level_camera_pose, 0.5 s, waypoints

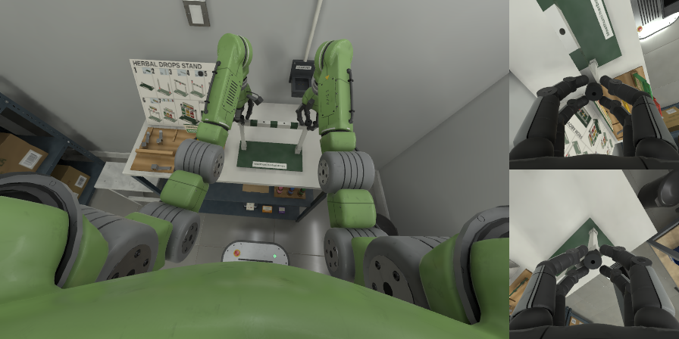R 208 564 482, 0 100 0, 70 0 -71, 16, tips 18 -16 147, 18 16 146, -18 16 147, -18 -16 147. L -53 564 506, 0 100 0, -54 0 -84, 15, tips 18 16 147, 18 -16 147, -18 -16 147, -18 16 147. Base. Head 4 63. Camera 791, 0 90 44, 100 0 0
R552641370500600500570500429016t500500500i500500500m500500500r500500500 L487641376500600500446500416015t500500500i500500500m500500500r500500500 B500500500 E500500

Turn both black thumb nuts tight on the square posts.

R552641371500600500597500525002t500508500i500493500m500492500r500508500 L487641377500600500545500411000t500491500i500508500m500509500r500492500
